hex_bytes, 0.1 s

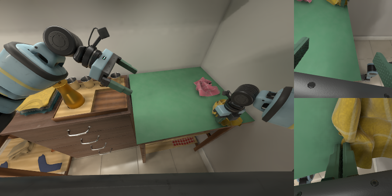R 403 497 269, 5 100 0, 99 -5 11, 3. L -57 226 285, 82 57 -6, -7 0 -100, 110. Base. Camera 510, 0 75 66, 100 0 0

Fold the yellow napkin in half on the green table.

80180E8007FC7F4800FFF800800800800800800000800800800
